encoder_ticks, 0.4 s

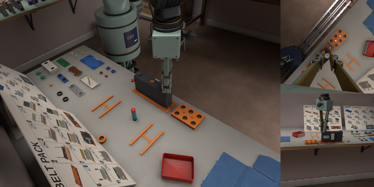R joints 27 40 102 0 38 -61, 728 -349 120, 0 0 -100, 57 -82 0, 22. Torso joints 144. Base. Camera 1051 -761 606, -54 46 -71, 71 70 -9
2351,2505,3203,2049,2483,1348,22,144,0,0,2048

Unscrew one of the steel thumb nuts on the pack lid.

2352,2505,3203,2050,2483,922,12,144,0,0,2048
